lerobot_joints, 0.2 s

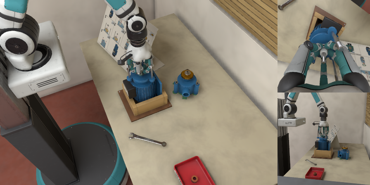R joints 13 21 129 -1 30 -74, 449 -94 212, 0 -1 -100, 48 88 -1, 19, tips 0 -17 146, 17 -6 147, 10 14 146, -10 14 147, -16 -5 147. Torso joints 750. Base. Camera 230 -786 973, 17 60 -78, 93 -37 -8
{"j1.pos": 13.3, "j2.pos": 20.6, "j3.pos": 129.0, "j4.pos": -1.4, "j5.pos": 30.4, "j6.pos": -73.6, "grip.pos": 12, "thumb_x.pos": 0.0, "thumb_y.pos": -17.4, "thumb_z.pos": 146.2, "index_x.pos": 16.7, "index_y.pos": -5.8, "index_z.pos": 146.8, "middle_x.pos": 10.2, "middle_y.pos": 14.2, "middle_z.pos": 146.0, "ring_x.pos": -10.3, "ring_y.pos": 14.1, "ring_z.pos": 146.8, "little_x.pos": -16.2, "little_y.pos": -5.5, "little_z.pos": 146.7, "t1.pos": 749.5, "forward.pos": 0.0, "left.pos": 0.0, "turn_left.pos": 0.0}

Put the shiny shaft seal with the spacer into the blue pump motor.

{"j1.pos": 13.4, "j2.pos": 20.6, "j3.pos": 129.0, "j4.pos": -1.2, "j5.pos": 30.4, "j6.pos": -73.8, "grip.pos": 10, "thumb_x.pos": 0.0, "thumb_y.pos": -17.5, "thumb_z.pos": 146.3, "index_x.pos": 16.8, "index_y.pos": -5.8, "index_z.pos": 146.9, "middle_x.pos": 9.8, "middle_y.pos": 14.2, "middle_z.pos": 146.1, "ring_x.pos": -9.9, "ring_y.pos": 14.1, "ring_z.pos": 146.8, "little_x.pos": -16.2, "little_y.pos": -5.5, "little_z.pos": 146.8, "t1.pos": 749.5, "forward.pos": 0.0, "left.pos": 0.0, "turn_left.pos": 0.0}
